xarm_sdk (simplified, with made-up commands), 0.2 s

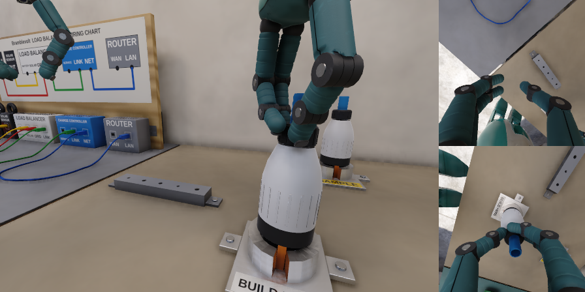R 375 -36 996, 1 1 -100, 96 27 1, 13, tips 0 -17 144, 12 1 139, -12 25 147. L 450 300 1060, -1 -1 -100, 54 -84 1, 26, tips 0 22 145, 12 -21 147, -12 -21 147. Base. Head 6 14. Camera 196 10 1020, 96 9 -25, 10 -100 0
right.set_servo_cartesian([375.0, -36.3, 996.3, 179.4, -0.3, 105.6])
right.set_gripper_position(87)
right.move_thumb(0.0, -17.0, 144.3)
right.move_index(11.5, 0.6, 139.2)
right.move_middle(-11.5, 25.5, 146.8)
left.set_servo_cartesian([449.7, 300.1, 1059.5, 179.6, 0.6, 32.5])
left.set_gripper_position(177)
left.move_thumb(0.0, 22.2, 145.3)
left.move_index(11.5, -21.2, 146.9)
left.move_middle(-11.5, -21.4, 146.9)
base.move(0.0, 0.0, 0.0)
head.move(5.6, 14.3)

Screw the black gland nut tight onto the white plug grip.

right.set_servo_cartesian([376.4, -40.3, 995.3, 179.4, -0.1, 104.7])
right.set_gripper_position(110)
right.move_thumb(0.0, -19.0, 144.3)
right.move_index(11.5, 3.6, 140.2)
right.move_middle(-11.5, 27.5, 146.8)
left.set_servo_cartesian([450.0, 299.4, 1059.5, 179.6, 0.6, 32.4])
left.move_thumb(0.0, 22.0, 145.2)
left.move_index(11.5, -21.3, 146.8)
left.move_middle(-11.5, -21.8, 147.1)
base.move(-0.1, 0.0, 0.0)
